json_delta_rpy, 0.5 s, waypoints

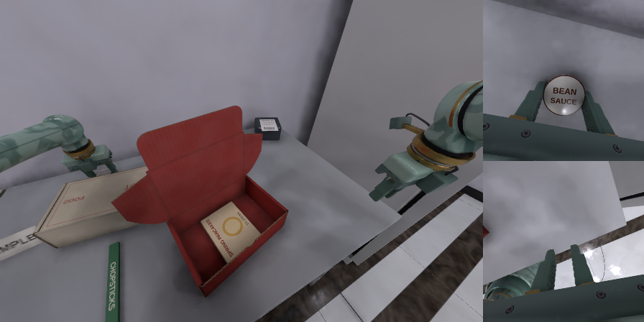R 445 -320 151, 14 0 -99, 26 -97 3, 23. L 640 506 17, 16 7 -98, 43 -90 0, 53. Base. Head 0 40. Camera 214 0 443, 76 0 -65, 0 -100 0

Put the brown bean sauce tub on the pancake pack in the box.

{"right": {"position": {"x": -0.2, "y": 0.1, "z": 0.1}}, "left": {"position": {"x": 0.2, "y": 0.2, "z": 31.5}, "grip": 0.47}}
